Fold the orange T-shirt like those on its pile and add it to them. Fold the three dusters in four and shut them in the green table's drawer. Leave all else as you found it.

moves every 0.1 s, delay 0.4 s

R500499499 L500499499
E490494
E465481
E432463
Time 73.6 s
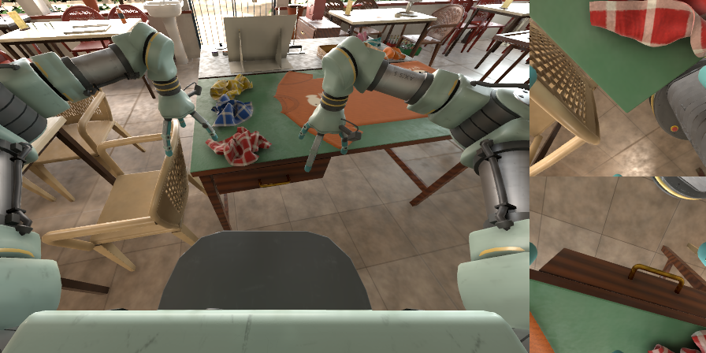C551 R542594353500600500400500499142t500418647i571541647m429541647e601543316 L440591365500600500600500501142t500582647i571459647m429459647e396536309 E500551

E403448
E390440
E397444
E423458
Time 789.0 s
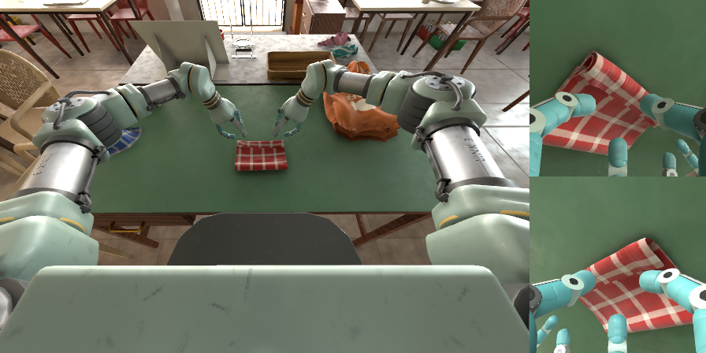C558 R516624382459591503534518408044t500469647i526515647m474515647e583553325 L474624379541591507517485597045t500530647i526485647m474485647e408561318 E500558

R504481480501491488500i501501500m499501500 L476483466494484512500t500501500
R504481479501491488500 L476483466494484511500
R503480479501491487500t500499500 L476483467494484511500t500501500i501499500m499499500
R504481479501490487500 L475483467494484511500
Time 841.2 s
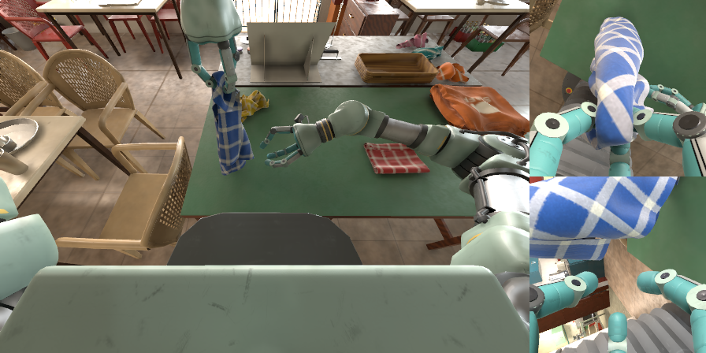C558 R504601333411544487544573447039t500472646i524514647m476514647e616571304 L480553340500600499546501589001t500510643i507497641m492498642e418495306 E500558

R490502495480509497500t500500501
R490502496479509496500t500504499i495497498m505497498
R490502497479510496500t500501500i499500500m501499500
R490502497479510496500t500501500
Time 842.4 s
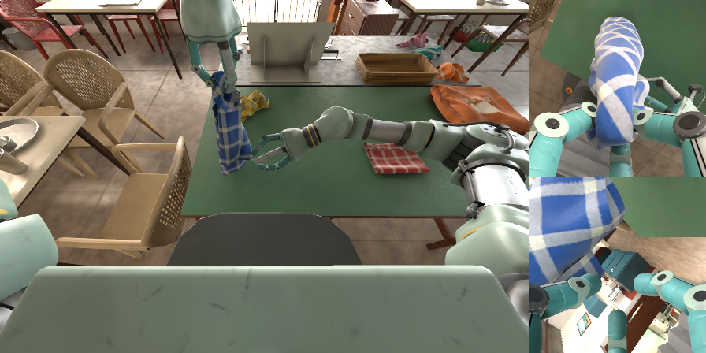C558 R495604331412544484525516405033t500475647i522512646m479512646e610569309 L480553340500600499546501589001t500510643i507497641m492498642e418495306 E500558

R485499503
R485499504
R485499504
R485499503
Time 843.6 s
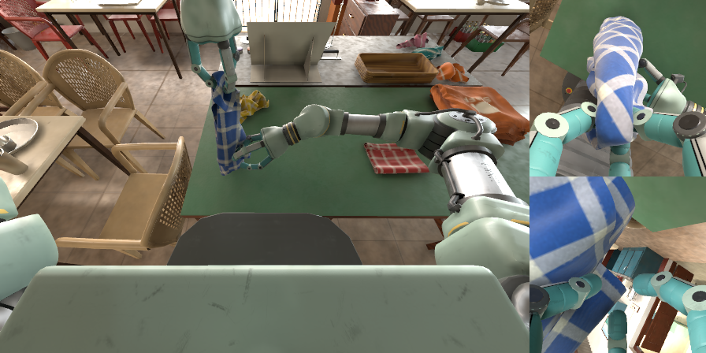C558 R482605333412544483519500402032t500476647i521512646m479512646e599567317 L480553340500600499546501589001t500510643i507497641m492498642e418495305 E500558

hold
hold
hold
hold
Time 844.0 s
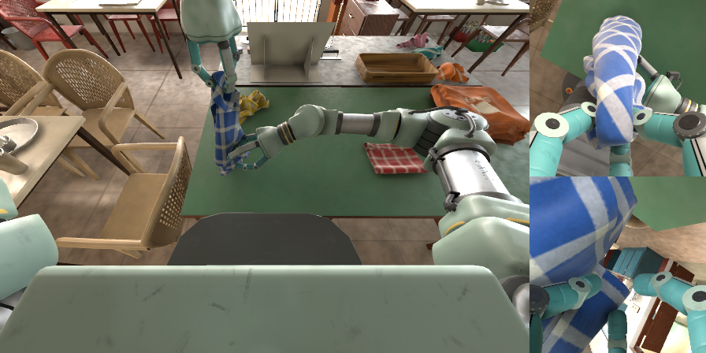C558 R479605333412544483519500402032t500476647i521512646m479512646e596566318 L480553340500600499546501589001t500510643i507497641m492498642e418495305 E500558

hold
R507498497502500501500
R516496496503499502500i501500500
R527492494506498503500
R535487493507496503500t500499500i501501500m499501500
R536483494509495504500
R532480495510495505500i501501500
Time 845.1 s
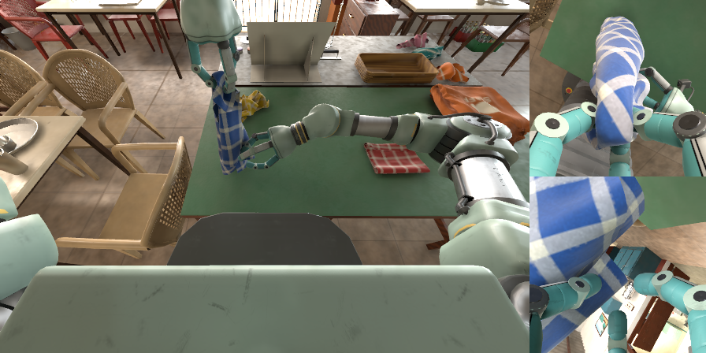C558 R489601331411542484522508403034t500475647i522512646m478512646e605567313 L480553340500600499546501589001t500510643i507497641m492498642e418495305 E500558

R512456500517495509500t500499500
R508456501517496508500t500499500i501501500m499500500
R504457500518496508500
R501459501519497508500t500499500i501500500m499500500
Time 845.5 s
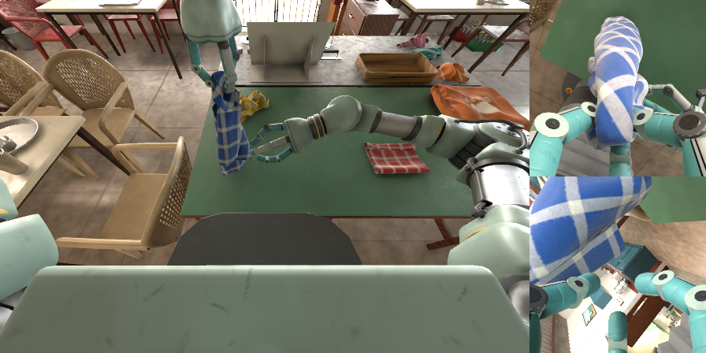C558 R498591331408537485526526407036t500474647i522513646m477513646e614566307 L480553340500600499546501589001t500510643i507497641m492498642e418495305 E500558

R499460501519497507500
R498462500519497507500
R498467500517498506500
R498474500513499505500
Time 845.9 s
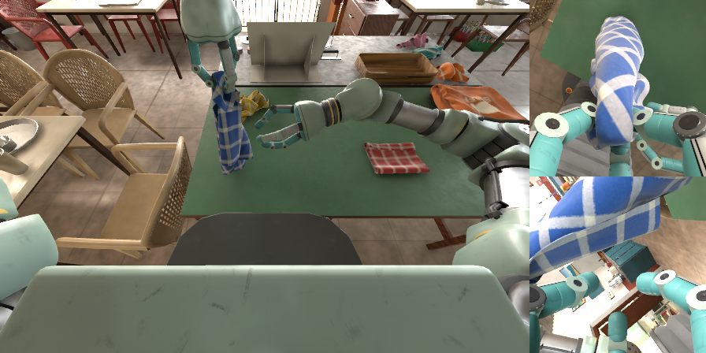C558 R500579332406531487527544414038t500473647i523514646m477513646e617564305 L480553340500600499546501589001t500510643i507497641m492498642e418495306 E500558

R498483500508499503500
hold
hold
hold
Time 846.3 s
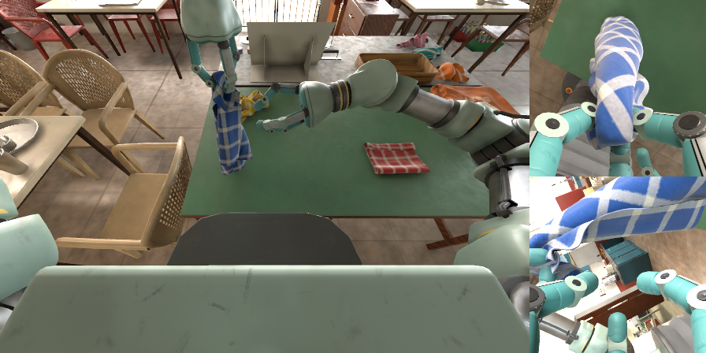C558 R500567332404526489525563426039t500472647i524514646m476514646e617562305 L480553340500600499546501589001t500510643i507497641m492498642e418495306 E500558

hold
hold
hold
hold
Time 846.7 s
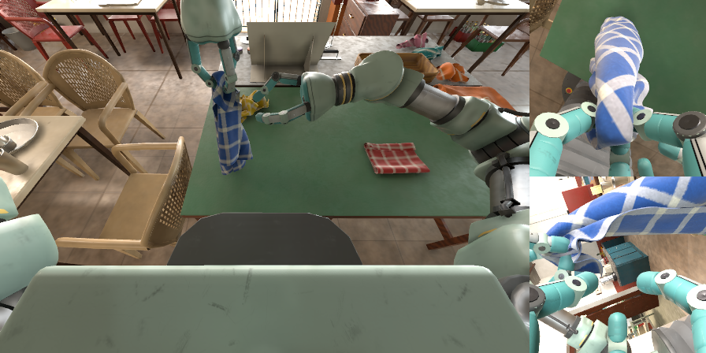C558 R500563333404524490524568431039t500472647i524514646m476514646e617561305 L480553340500600499546501589001t500510643i507497641m492498642e418495306 E500558

hold
hold
hold
hold
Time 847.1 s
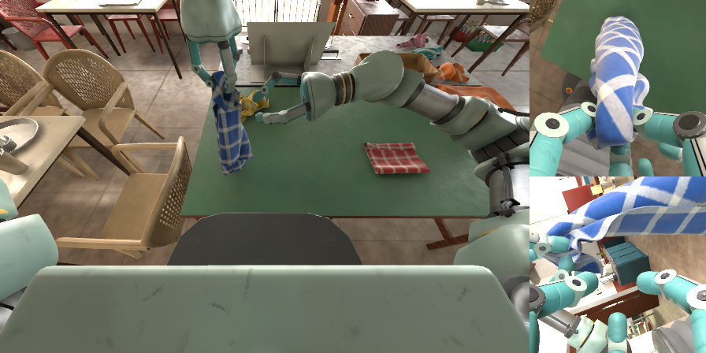C558 R500563333403524490524568431039t500472647i524514646m476514646e617562305 L480553340500600499546501589001t500510643i507497641m492498642e418495306 E500558

hold
R503505498501500499500 L499502498500502500500
R508511497502500498500 L499505497500504500500
R514521495503500496500 L499510495500507500500
R518528494504500495500 L499513493500510500500
R518534493505500494500 L498515492500511500500
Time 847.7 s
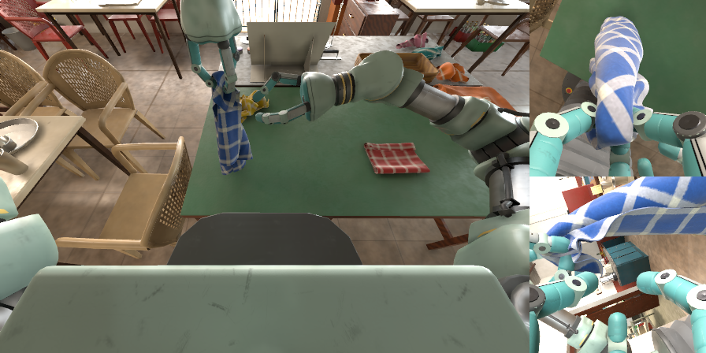C558 R500563333403524490524568431039t500472647i524514646m476514646e617562305 L480553340500600499546501589001t500510643i507497641m492498642e418495306 E500558

R515536492505500493500e510504488 L498516491501512499500
R510537491505500493500 L498516490501512499500
R506537491505499493500 L499516489500512500500
R503539490504499493500 L499516489500511500500
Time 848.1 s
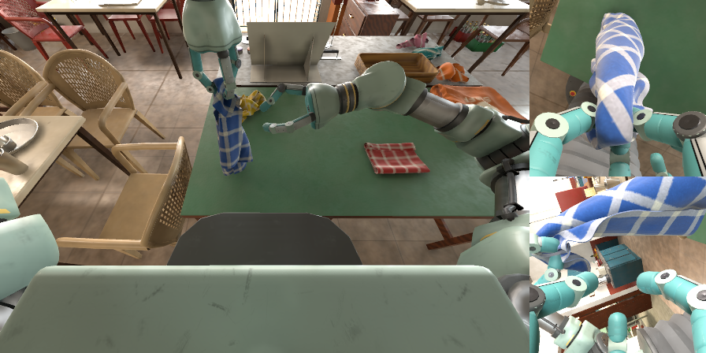C558 R504570332405528491527570433039t500472647i524514646m476514646e620563302 L479557339499600499553501585001t500510643i507497641m492498642e417497306 E500558

R502540490504499494500 L499515488500511500500
R502540489504499494500 L499515487500511500500
R501540487504499494500 L499515485500511500500
R500539486504499493500 L499514484500511500500
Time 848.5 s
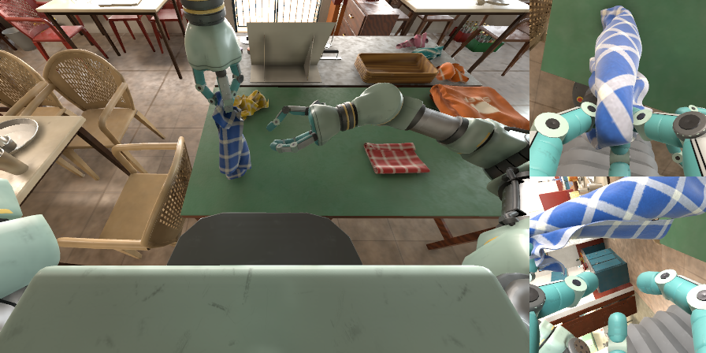C558 R508583330407536493532571438039t500472647i524514646m476514646e623565298 L479562336500600500564500577001t500510643i507497641m492498642e415499307 E500558

R500539486504499493500 L499513483500511500500
R499538486504499493500 L499512481500511500500
R497538485504499494500 L500511479500511499500
R494537484504499494500 L500510477500511499500
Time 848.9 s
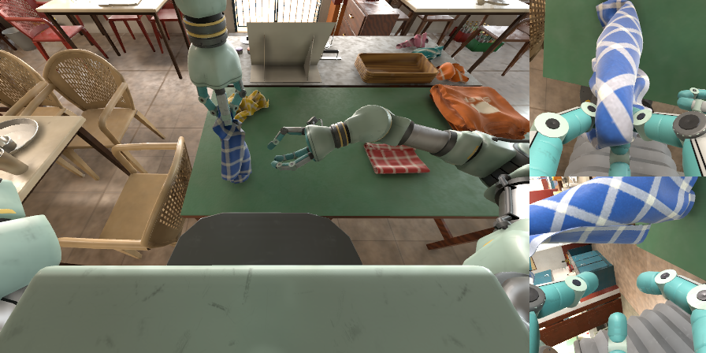C558 R509596326410542493538572441039t500472647i524514646m476514646e624568297 L479568332500600500573500568001t500510643i507497641m492498642e414502308 E500558

R492537483503499494500e493507506 L501510474500512500500
R490537483503499494500 L501509471500512500500
R489535482503499494500t500501500i499500500m501500500 L501508470500511500500e501500500
R489530484503500494500 L501506472499509500500
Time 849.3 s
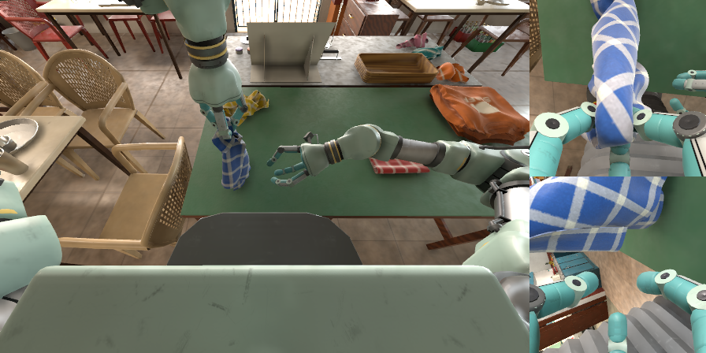C558 R509609322413549494543571445039t500472647i524514646m476514646e623571296 L479572326500600500581500559001t500510643i507497641m492498642e412504309 E500558

R490523486 L501504477499507500500
R493513491502500497500 L501502485500505500500
hold
hold
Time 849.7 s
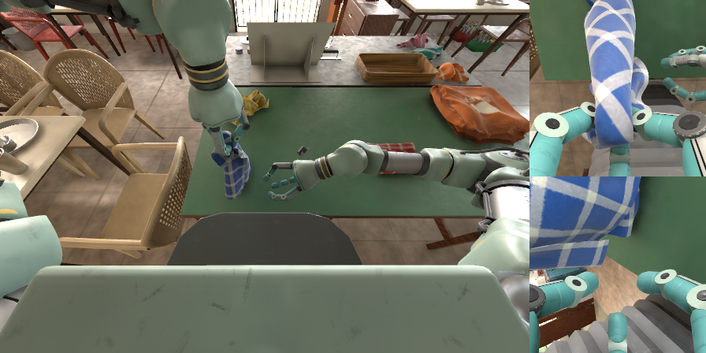C558 R506622317416555495549570448038t500473647i524514646m476514646e621574298 L480575318500600500588500548001t500510643i507497641m492498642e411505309 E500558

hold
hold
hold
hold
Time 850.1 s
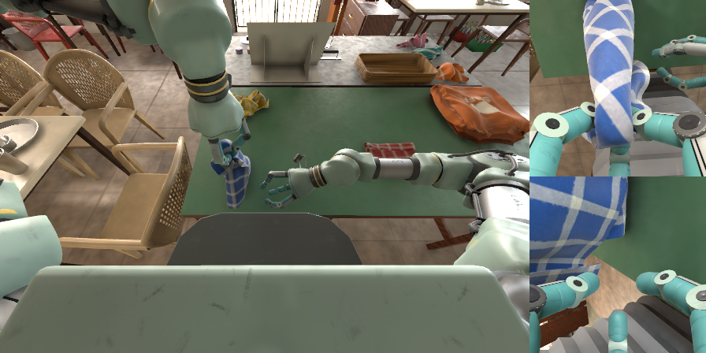C558 R504627315418557496551570449037t500473647i523514646m477514646e619577299 L480576313500600500590500543001t500510643i507497641m492498642e412504309 E500558

hold
hold
hold
hold
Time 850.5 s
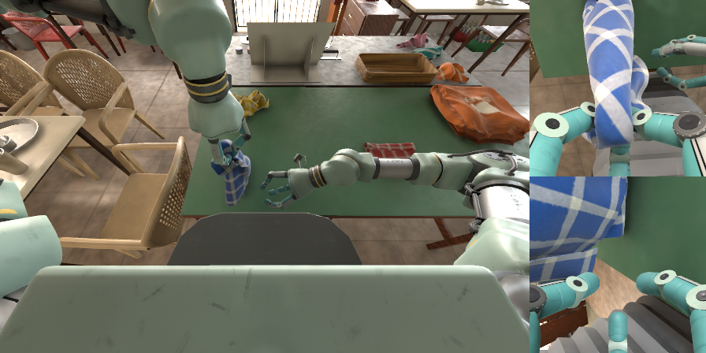C558 R504627314418557496551569449037t500473647i523514646m477514646e618577299 L481576313500600500590500543001t500510643i507497641m492498642e412504309 E500558

hold
hold
hold
hold
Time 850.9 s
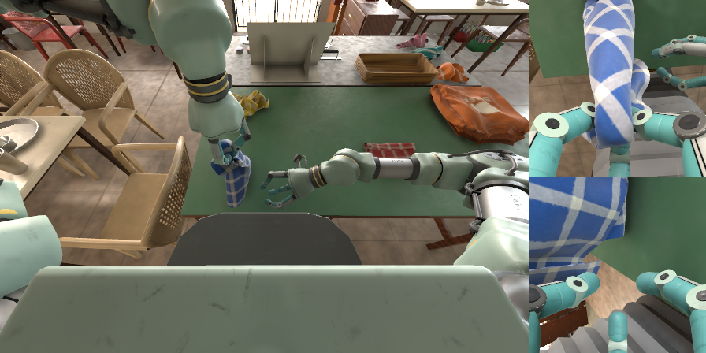C558 R504627314418557496551569449037t500473647i523514646m477514646e618577299 L480576313500600500590500543001t500510643i507497641m492498642e412504309 E500558

hold
hold
hold
hold
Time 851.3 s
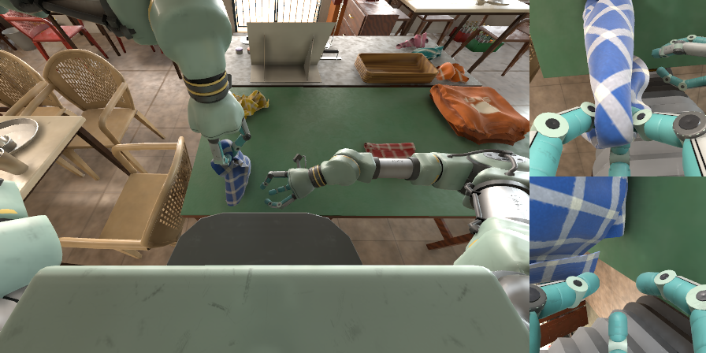C558 R504627315418557496551569449037t500473647i523514646m477514646e618577299 L480576313500600500590500543001t500510643i507497641m492498642e412504309 E500558

hold
R496499501500496500500
R492498504500492500500t500499500i501500500m499500500
R487497507501486500500
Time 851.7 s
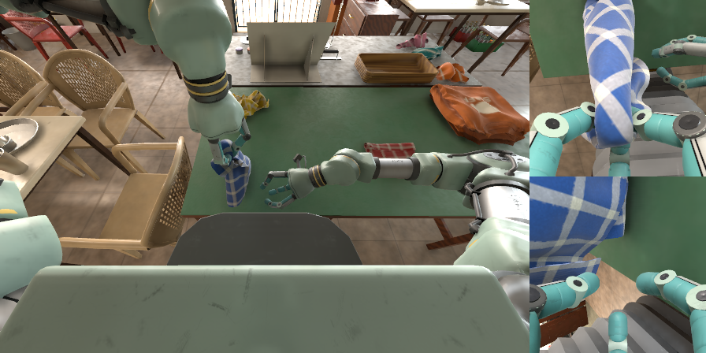C558 R504627315418557496551569449037t500473647i523514646m477514646e618577299 L480576313500600500590500543001t500510643i507497641m492498642e412504309 E500558

R482496509501482500500
R480496508501479500500
R479495508501477500500
R479496506501477500500
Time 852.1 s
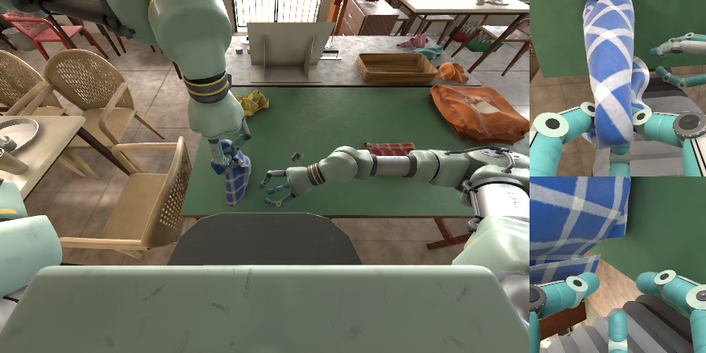C558 R503627315418557492553569452038t500473647i523514646m477514646e617576301 L480576313500600500590500543001t500510643i507497641m492498642e412504309 E500558

R480496504501477500500t500499500i501501500m499501500
R480497503501477500500
R481497502502476500500
R481498502502476500500
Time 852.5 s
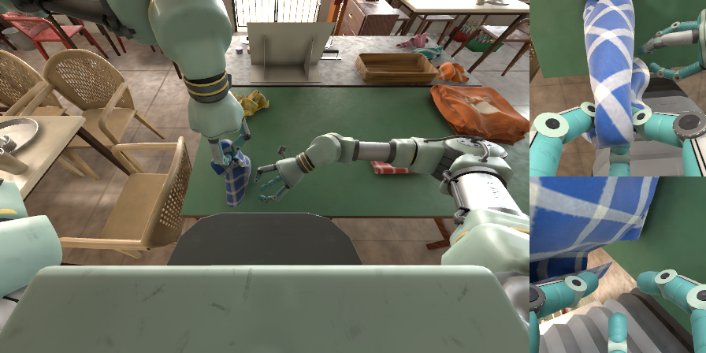C558 R497626318423558474563569466039t500472647i524514646m476514646e609576308 L480576313500600500590500543001t500510643i507497641m492498642e412504309 E500558

R482498501501477500500
R482499500501481500500
R483499497501485500500
R484502492501490500500 L500499498
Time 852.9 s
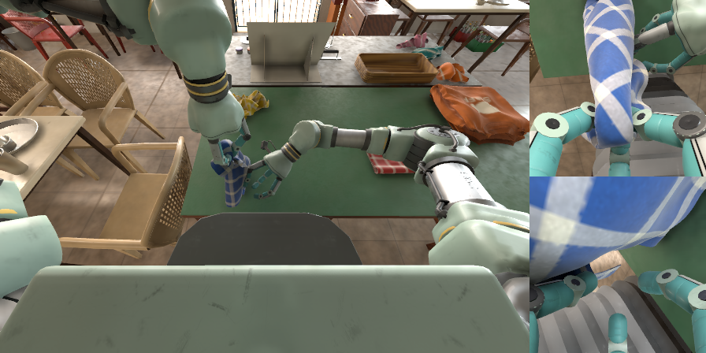C558 R491626319432558456570570485041t500471647i525514646m475514646e596576316 L481576313500600500590500543001t500510643i507497641m492498642e412504309 E500558

R485505487
R487506484
R489506483t500501500i499500500
R492504486m501500500
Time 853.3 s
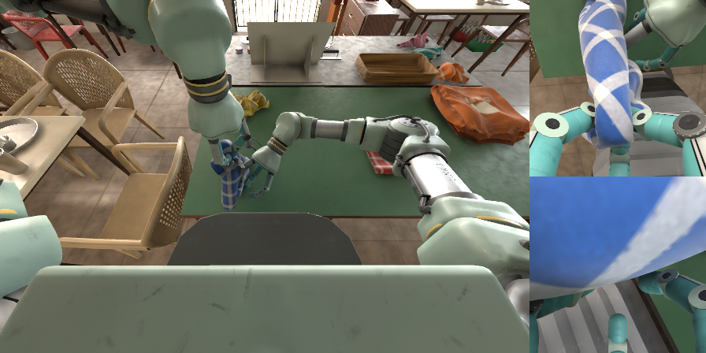C558 R486626318443559443571570500041t500471647i525515646m475514646e583575322 L481576313500600500590500543001t500510643i507497641m492498642e412504309 E500558

R495502489
R498500493
hold
hold
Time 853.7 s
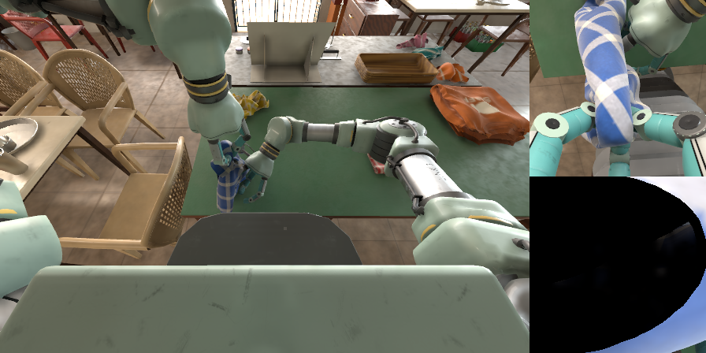C558 R482628314445559441571570503041t500472647i525515646m475514646e578576323 L481576313500600500590500543001t500510643i507497641m492498642e412504309 E500558

hold
hold
hold
R501499499
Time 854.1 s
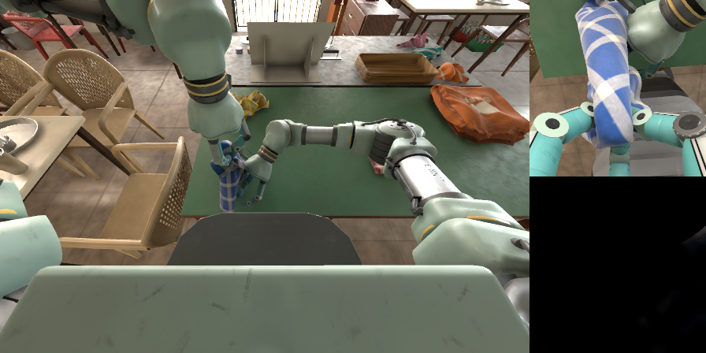C558 R481628312445559441571570503040t500472647i524514646m476514646e578577322 L480576313500600500590500543001t500510643i507497641m492498642e412504309 E500558

hold
hold
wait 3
R501499499498501502500
R501499499497502504500
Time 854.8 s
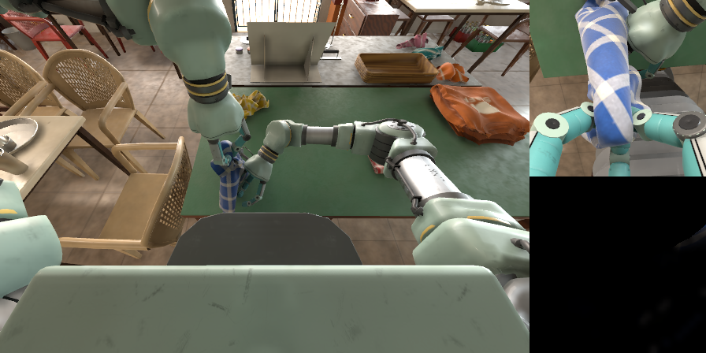C558 R481628312445559441571570503040t500472647i524514646m476514646e578577322 L480576313500600500590500543001t500510643i507497641m492498642e412504309 E500558

R502500499494504507500
R502501499493505509500t500499500i501500500m499500500
R502501499491506510500
R502502499491506510500
R502501499491506511500
R502501498491506511500
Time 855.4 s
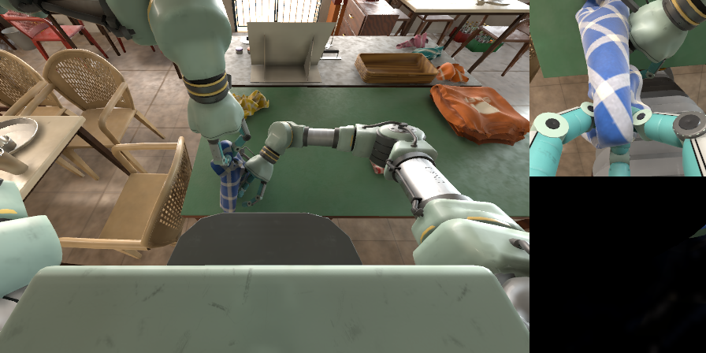C558 R481628312442555441569572499040t500472647i524514646m476514646e579580321 L481576313500600500590500543001t500510643i507497641m492498642e412504309 E500558

R502501499491506511500
R502502499491506510500
R502502499492506509500
R501501498494504507500
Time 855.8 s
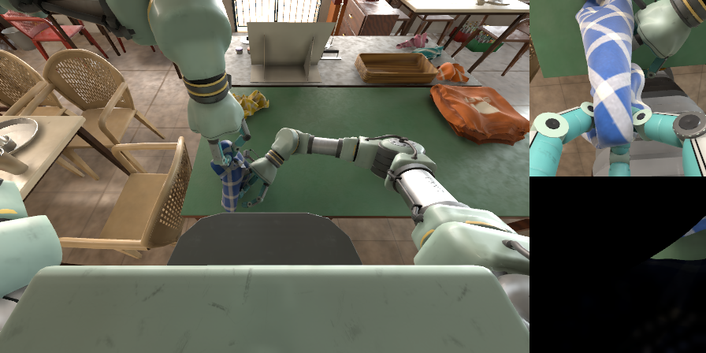C558 R481629312432542440560579487041t500471647i525514646m475514646e583587317 L480576313500600500590500543001t500510643i507497641m492498642e412504309 E500558

R501500498496503505500
hold
hold
R500498499500500500500
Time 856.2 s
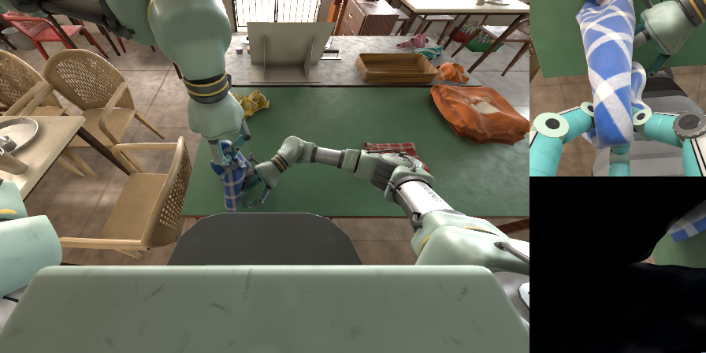C558 R482629312424528441549583475041t500471647i525514646m475514646e585595312 L480576313500600500590500543001t500510643i507497641m492498642e412504309 E500558

hold
hold
hold
R500499499
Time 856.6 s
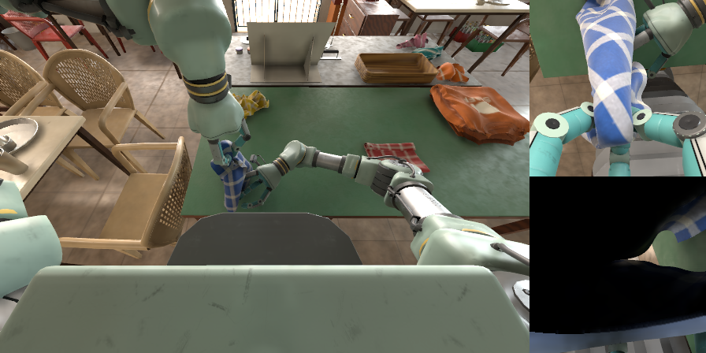C558 R482629312422522442545584471041t500471647i525514646m475514646e586598310 L480576313500600500590500543001t500510643i507497641m492498642e412504309 E500558

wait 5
R500498499498501498500t500499500i501500500m499500500
R500498498496502496500t500498500i501501500m499501500
R499498498493503493500
R499498499491504490500t500498500i502501500m498501500e500491506
R499498499489504488500t500499500
R500498499488505488500t500499500m498501500
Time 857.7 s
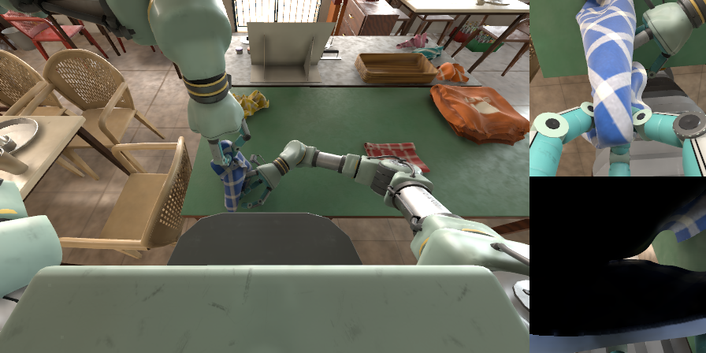C558 R482629312422523442546584470042t500471647i525515647m475514646e586597310 L480576313500600500590500543001t500510643i507497641m492498642e412504309 E500558

R500498499488505488500t500499500
R500497499488505488500t500498500i501501500m499501500
R499497499489505487500
R499497499489505487500i502501500m499501500
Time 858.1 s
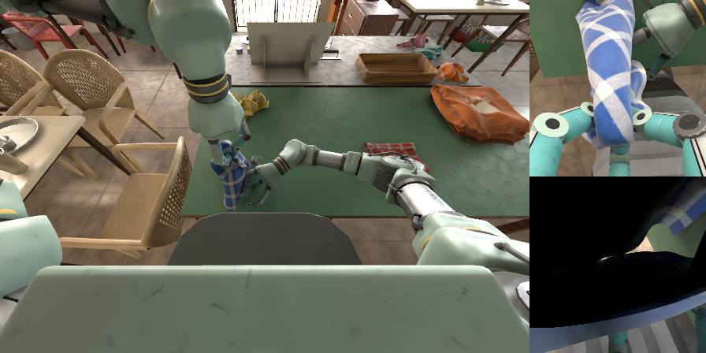C558 R481629312422525443553575460046t500469647i527516647m473515647e586595311 L480576313500600500590500543001t500510643i507497641m492498642e412504309 E500558

R499498498488505488500t500499500
R499498498488505488500t500498500i502501500m498501500
R499498499488505488500
R499497499489505488500
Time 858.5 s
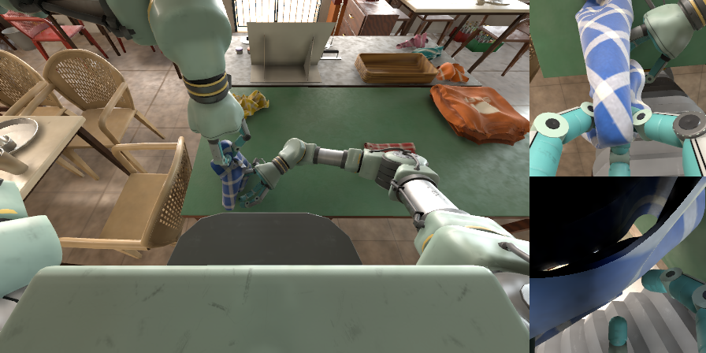C558 R481629312422529444560560448049t500467647i528516647m472516647e587592313 L480576313500600500590500543001t500510643i507497641m492498642e412504309 E500558

R500498499490504489500
R500498499492503492500
R500498499495502495500
hold
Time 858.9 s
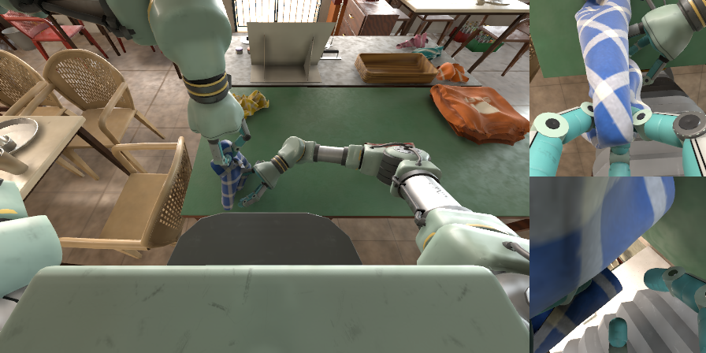C558 R481629312423532444564544437053t500465647i530517647m470517647e587589314 L480576313500600500590500543001t500510643i507497641m492498642e412504309 E500558

hold
hold
hold
hold
